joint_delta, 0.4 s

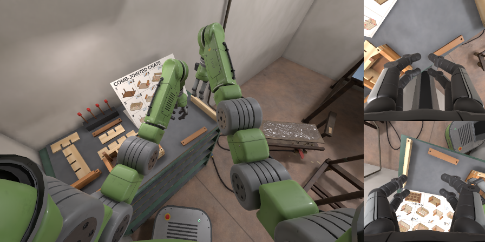R joints -15 48 45 18 124 143 -14, 652 -43 272, 0 0 -100, -89 46 0, 69, tips 18 -42 146, 18 42 146, -18 42 147, -18 -42 147. L joints -15 5 75 35 116 153 -135, 546 76 201, 0 1 -100, 8 -100 -1, 14, tips 19 15 147, 18 -15 146, -18 -15 146, -18 15 146. Torso joints 815. Base. Head 6 54. Camera 108 8 772, 58 6 -82, 10 -100 0

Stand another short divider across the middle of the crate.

R500499502499500500500499t500500500i500500500m500500500r500500500 L500498501503496505496499i500501500m500500500r500500500 T454 B500500500
